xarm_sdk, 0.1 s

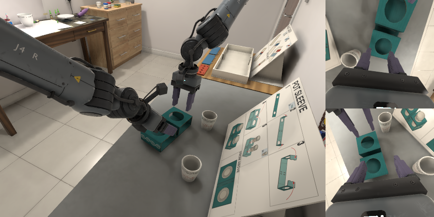R 253 -68 110, 9 69 -71, 99 -14 -1, 78. L 233 72 103, 3 -12 -99, -100 -9 -2, 48. Base. Camera 523 -430 513, -48 64 -60, 77 63 5
right.set_servo_cartesian([252.9, -67.8, 109.9, -178.9, -44.5, 81.1])
right.set_gripper_position(710)
left.set_servo_cartesian([232.6, 72.1, 103.5, -178.9, -7.3, -84.9])
left.set_gripper_position(436)
base.move(0.0, 0.0, 0.0)

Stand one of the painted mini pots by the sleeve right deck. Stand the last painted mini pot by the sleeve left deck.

right.set_servo_cartesian([300.5, -80.0, 109.3, -178.5, -41.4, 74.9])
right.set_gripper_position(721)
left.set_servo_cartesian([257.2, 87.8, 107.2, -178.6, -14.1, -79.9])
left.set_gripper_position(726)
base.move(-0.2, -0.1, 0.0)
